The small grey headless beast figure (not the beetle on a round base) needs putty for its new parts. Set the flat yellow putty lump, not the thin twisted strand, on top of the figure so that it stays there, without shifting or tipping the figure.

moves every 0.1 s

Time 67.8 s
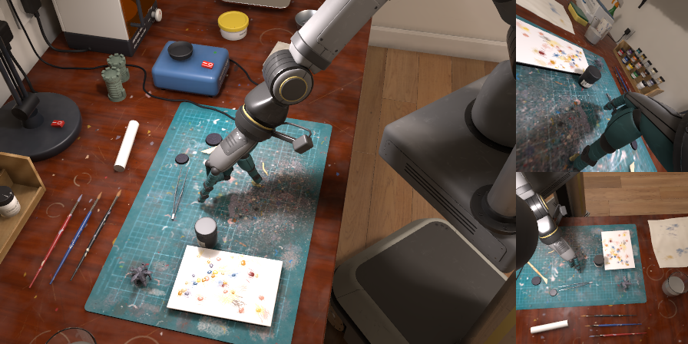C550 R488668382501600500408501460061t513489603i513590604m506536562e567570415

R496499499
R496499499
R497499499
R497499499
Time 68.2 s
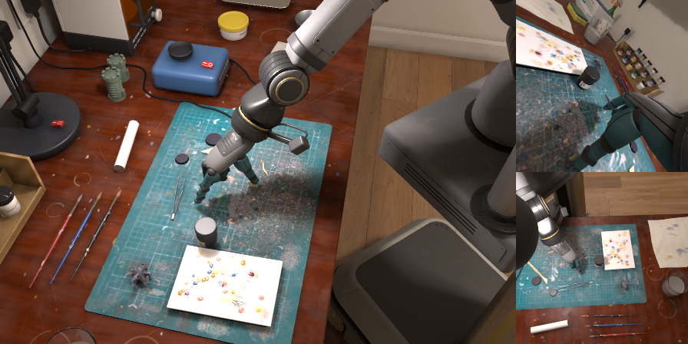C550 R487668381501600500408501460061t513489603i513590604m506536562e566571414

R498499499
R498499499
hold
R499500500
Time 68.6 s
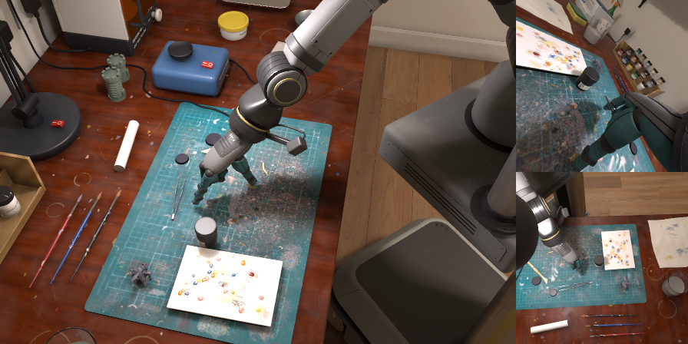C550 R486668381501600500408501460061t513489603i513590604m506536562e566571414

hold
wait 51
R501499501501500501500
R501500500505500504500
R502500499509500507500
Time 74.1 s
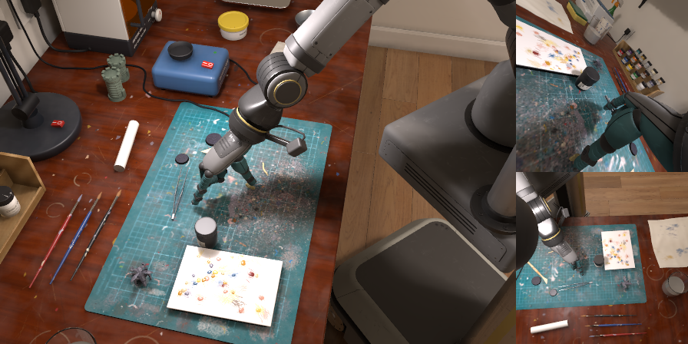C550 R486669381500600501408500460061t513489603i513590604m506536562e566571413

R503501498513499510500
R503500498514499511500
R502499498513499510500
R501498499511500508500
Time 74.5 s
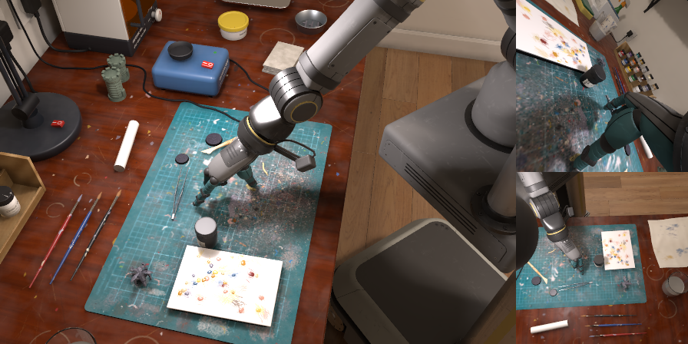C550 R486669380490598515409496459061t513489603i513589604m506536562e569569399

R500499500507500506500
R500500500
hold
R500501501
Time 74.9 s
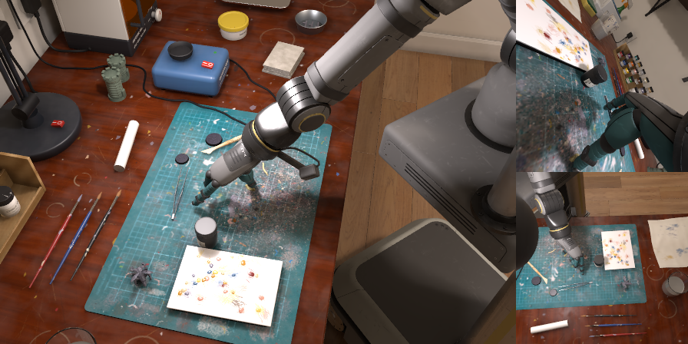C550 R486669380485597521409494459061t513489603i513589604m506536562e571569392

hold
R501502501
hold
R501502501
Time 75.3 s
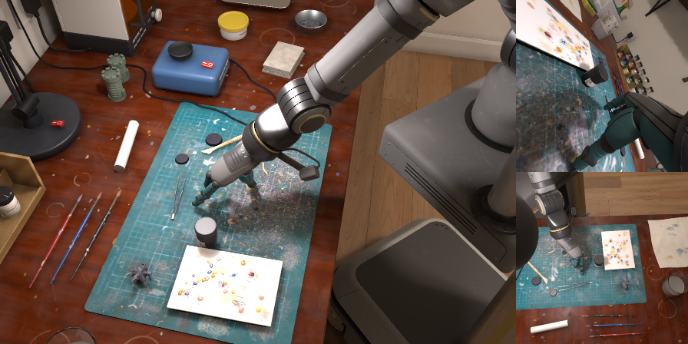C550 R486670380484597521409494459061t513489603i513589604m506536562e571570392

hold
R500502501t500501500
R500501501500500500500
R500499501
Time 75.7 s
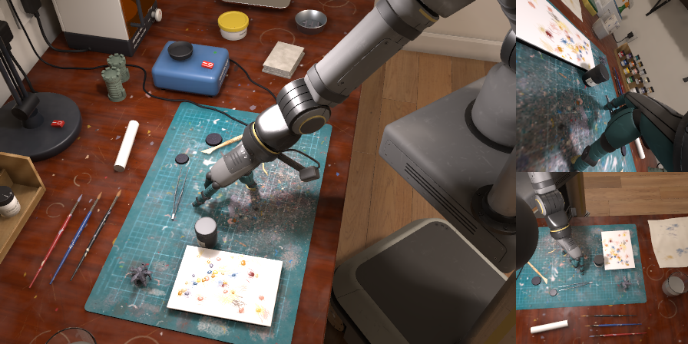C550 R486670380485597521409495459062t512488603i513589604m506536562e571570392

Rt501502501
hold
hold
hold
Rt501502500
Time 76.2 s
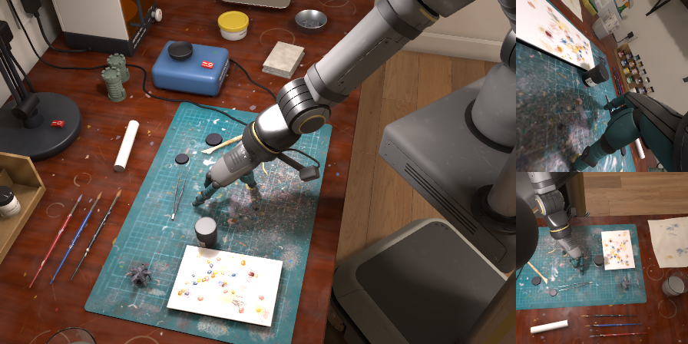C550 R486670380485597521409495459061t512489603i513589604m506536562e571570392

hold
R500500501
R500501501
hold
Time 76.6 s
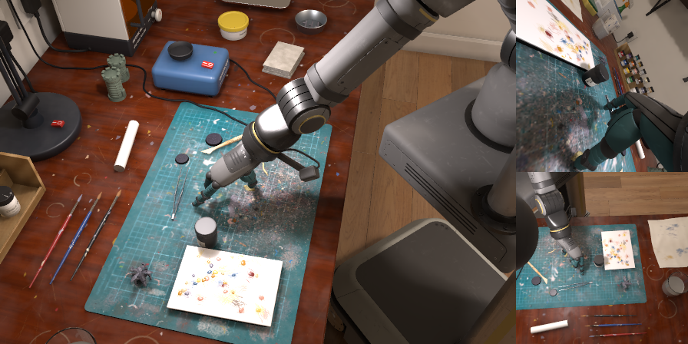C550 R486670380485597521409495459060t513490603i513589604m506536562e571570392

R501501502t501500501
R501501503
R501500505
R501500506
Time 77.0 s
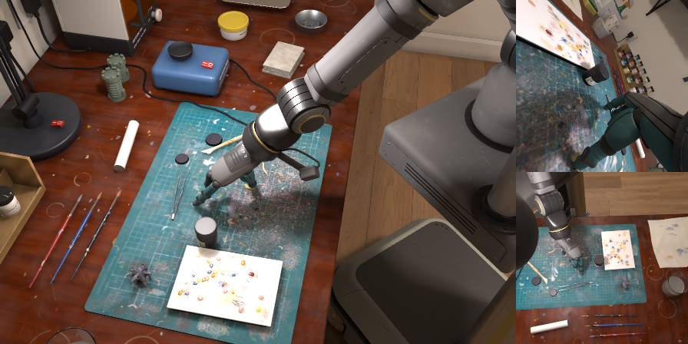C550 R486670381485597521409495459061t513490603i513589604m506536562e571570392

R501500507
R501500507
R501500507
R501500508
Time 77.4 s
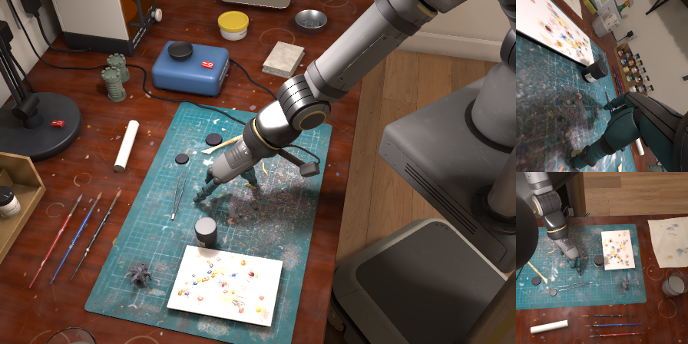C550 R486670383485597521409495459060t514490604i513589604m506536562e571569393

R501500508
R501500507t499499499
hold
Rt498499499
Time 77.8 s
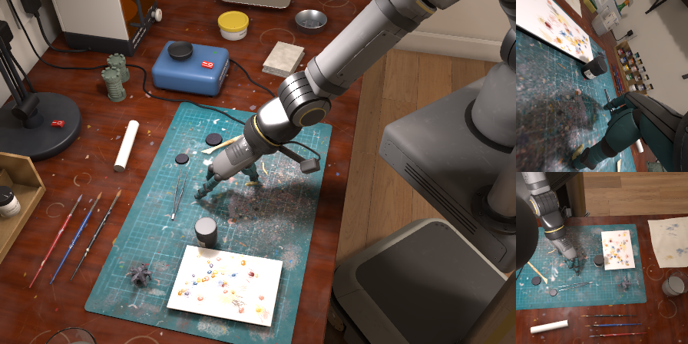C550 R487670384485597521409495459060t514490603i513589604m506536562e571569395

hold
Rt499499500
Rt499501500
R500500501
Rt500503500
Rt500503501
Rt501504501
Rt501505501
Rt501506502
Rt501507502
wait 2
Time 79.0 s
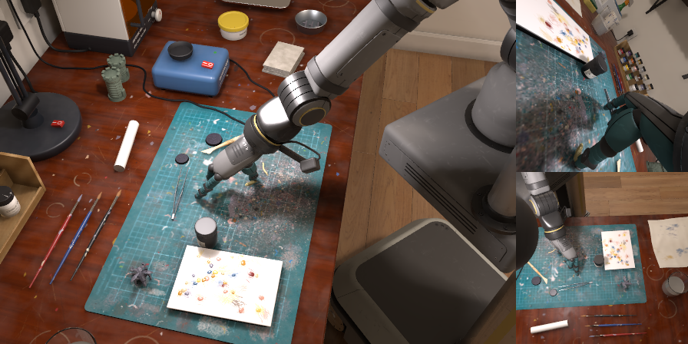C550 R487670385485597521409495459058t512492604i513589604m506536562e571569395

hold
Rt502504500
Rt502503500
Rt502502500
hold
hold
hold
hold
hold
hold
hold
Rt503501500
hold
hold
hold
hold
hold
hold
hold
hold
hold
hold
hold
hold
hold
hold
hold
Rt504502500
hold
hold
Rt503501500
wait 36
Rt504501500
hold
hold
hold
hold
hold
hold
hold
hold
hold
hold
hold
hold
hold
hold
hold
hold
hold
hold
hold
hold
hold
hold
hold
hold
hold
hold
hold
hold
hold
Rt503501500
hold
hold
hold
hold
hold
hold
hold
hold
hold
hold
hold
hold
hold
R500500501
R500500502
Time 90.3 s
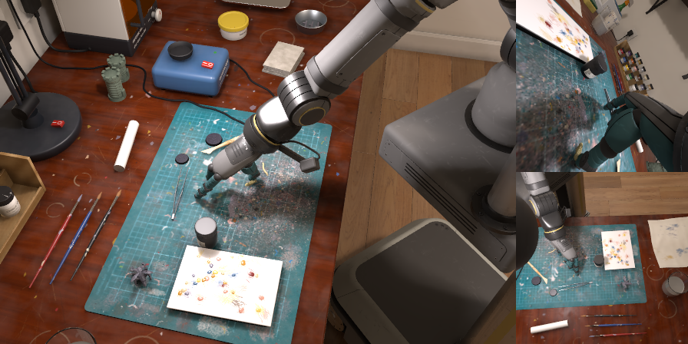C550 R487670385485597521409495459058t514492602i513589604m506536562e571569395

R499500504
R499500505
R498500505
R498501505
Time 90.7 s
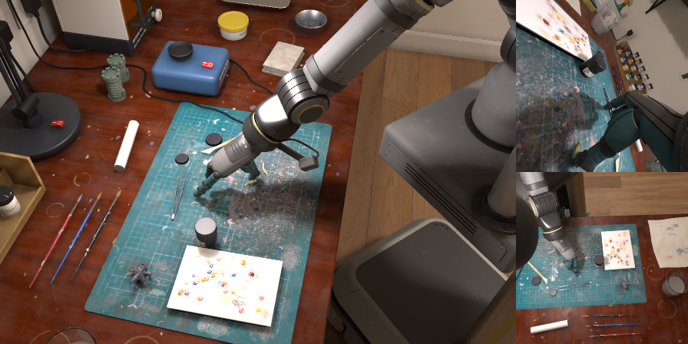C550 R486670386485597521409495459058t517492602i513589604m506536562e570569396

R498500505
R499500505t499502500
Rt498502500
R500500503t497502500
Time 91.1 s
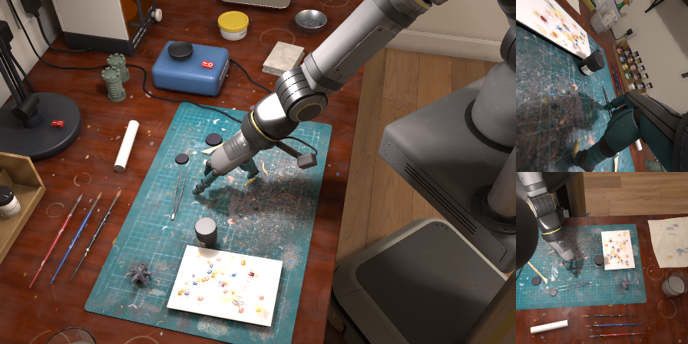C550 R486670387485597521409495459058t517493602i513589604m506536562e570569397

hold
Rt497501501
hold
R500500501
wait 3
Rt498501500
hold
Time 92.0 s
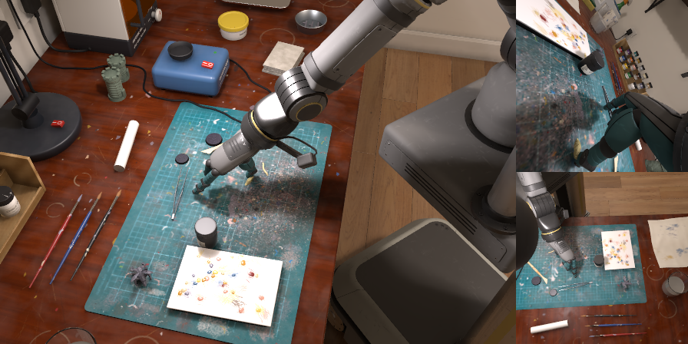C550 R486670387485597521409495459057t514494603i513589604m506536562e570569397

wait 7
R500500502
R500500503
R499500505
R499500505
R499500506
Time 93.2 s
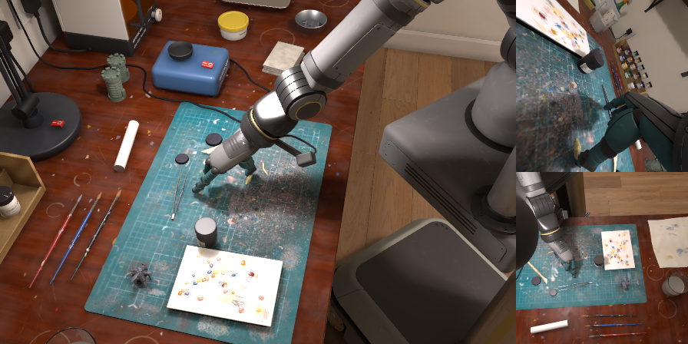C550 R485670388485597521409495459057t513494603i513589604m506536562e570569398

R499500505
R499499506t500500499
R499499505t500500499
R500499504t501500500
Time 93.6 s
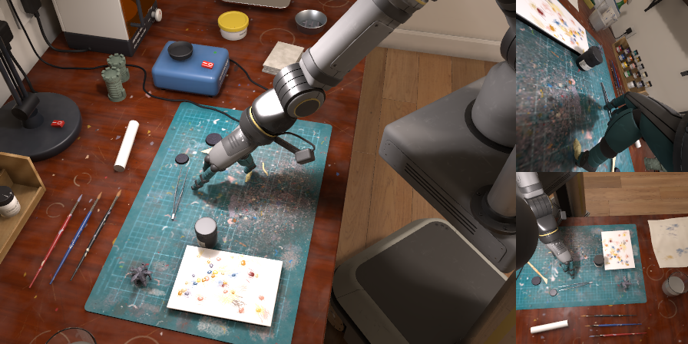C550 R485670389485597521409495459056t513494602i513589604m506536562e569569399

R500499503t500497501
Rt500496501
hold
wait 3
Rt499499500
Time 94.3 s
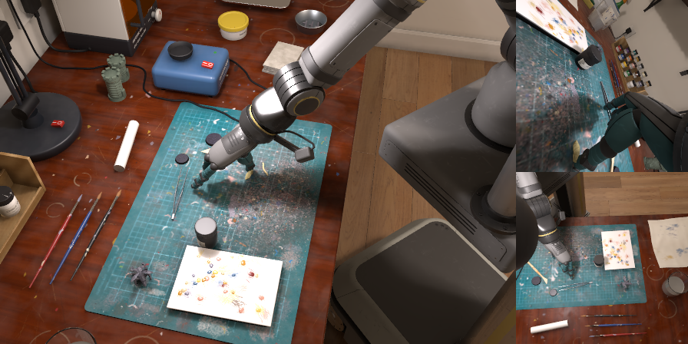C550 R485670390485597521409494459061t513489603i513589604m506536562e569569400

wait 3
R501498500t500511502i500495502
R501496500t500517502i500489502
R501494500500499500500t500516501i500489501
R501494500t500512500i500489500
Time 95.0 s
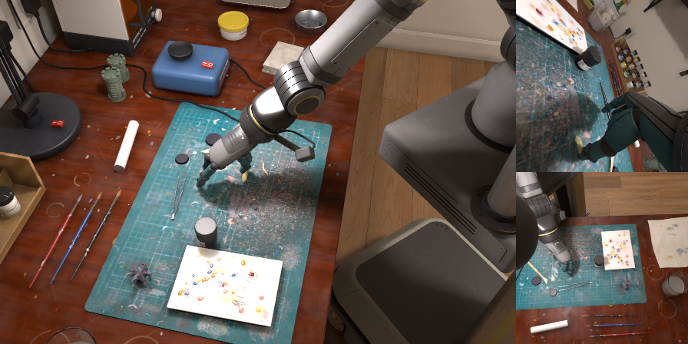C550 R485669389485597521409494459042t513503605i513579606m506536562e570569400

R501494499500498500500t500511500i500490500
R502494498500498500500t500513500i500488500
R502495498500498500500t500514500i499488500
R503497498500498500500i499489500
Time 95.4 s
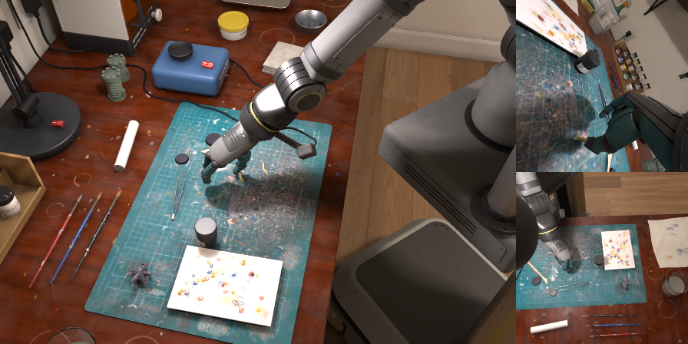C550 R485667389484597521410495457021t513517605i513566606m506536562e571568401

R503499498500497500500t500498500i500496500
R503499497500497500500t500501499i500496499m500500499
R503499497500497500500t500501500i500496500m500501501
R503499497500497500500t500502500i500497500
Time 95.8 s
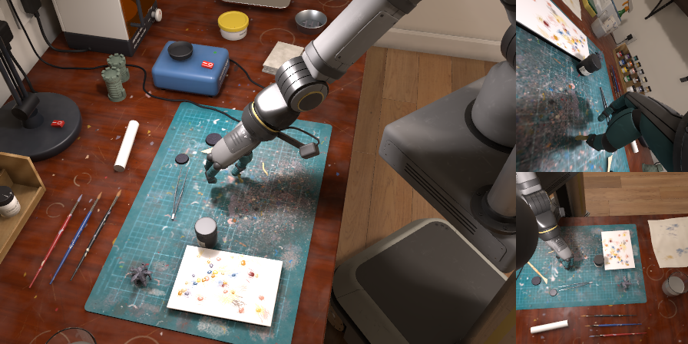C550 R486667388484596520411495454015t513520604i513559605m506536561e571567402

R503500497500497500500t500502500i500497500m500500499
R503500497500497500500m499500500
R503500496499497500500t500503499i500497499
R503499497499497500500m500500499
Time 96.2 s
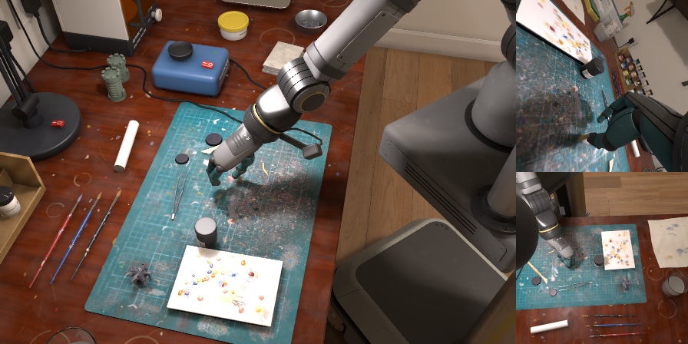C550 R487667386483596520413495451012t513522604i513557605m505537562e571567403

R503499497500497500500t500501500i500499500m500500501
R503499497500497500500i500499500m500500499
R503499497500497500500m500500499
R503499497t500501500m500500498
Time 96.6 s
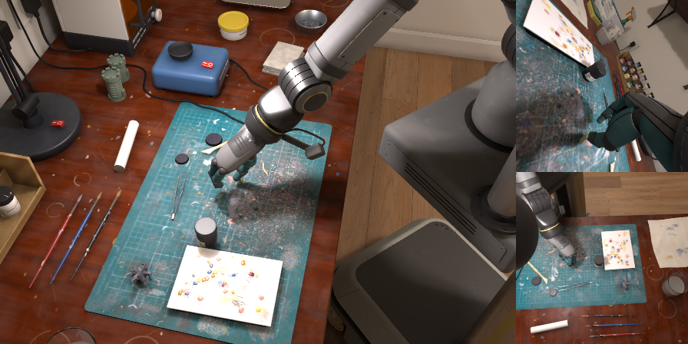C550 R488667385482597519414495449010t513523604i513555605m505536561e571567404

R502499498500498500500t500499500i500502500m500500501
R502499499i500501500
Rt500499500
R501499500500499500500m500500501
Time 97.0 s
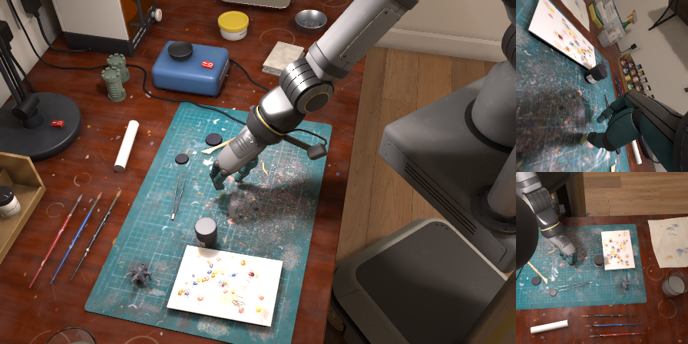C550 R488667384482597519415495447011t513523604i513556605m505536562e571567404

hold
hold
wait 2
Rt500497501i500504501
Rt499487502i499512502
